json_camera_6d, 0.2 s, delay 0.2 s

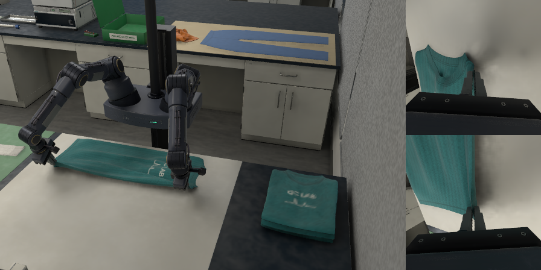R -682 122 1851, 11 53 84, -23 83 -50, 4. L -71 213 1712, 11 54 84, -23 83 -50, 4. Base. Camera 1128, 0 -85 -53
{"right": {"position": [-0.682, 0.122, 1.851], "rotation": [0.966, 0.137, -0.218, -0.231, 0.835, -0.500], "gripper": 0.004}, "left": {"position": [-0.071, 0.213, 1.712], "rotation": [0.966, 0.141, -0.218, -0.235, 0.832, -0.503], "gripper": 0.004}, "base": [0.000, 0.000, 0.000]}

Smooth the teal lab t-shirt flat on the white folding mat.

{"right": {"position": [-0.686, 0.142, 1.845], "rotation": [0.966, 0.134, -0.220, -0.222, 0.865, -0.449], "gripper": 0.004}, "left": {"position": [-0.075, 0.233, 1.707], "rotation": [0.966, 0.137, -0.220, -0.225, 0.866, -0.447], "gripper": 0.000}, "base": [0.000, 0.000, 0.000]}
